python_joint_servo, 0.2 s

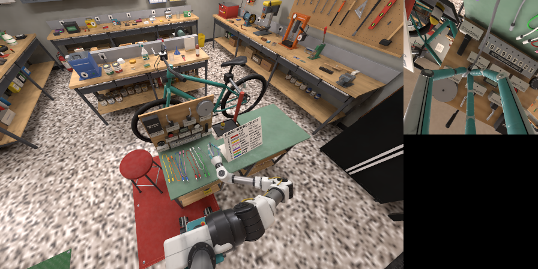R joints 18 63 -66 113 -54 -54 24, 570 -266 195, 99 0 -15, 0 100 0, 4, tips 0 -18 198, 3 2 200, -4 1 199. Torso joints 488. Base. Camera 8 -32 1167, 57 -17 -80, -30 -95 -1
arm.servo_j([0.307, 1.094, -1.159, 1.975, -0.942, -0.942, 0.426])
arm.gripper.move(0.004)
arm.move_thumb(0.000, -0.018, 0.198)
arm.move_index(0.003, 0.002, 0.200)
arm.move_middle(-0.004, 0.001, 0.199)
torso.move(0.488)
base.move(0.000, 0.000, 0.000)

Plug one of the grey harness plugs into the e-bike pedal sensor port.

arm.servo_j([0.399, 1.138, -1.128, 2.078, -0.752, -0.934, 0.282])
arm.gripper.move(0.015)
arm.move_thumb(0.000, -0.008, 0.195)
arm.move_index(-0.015, -0.008, 0.191)
arm.move_middle(0.014, -0.008, 0.191)
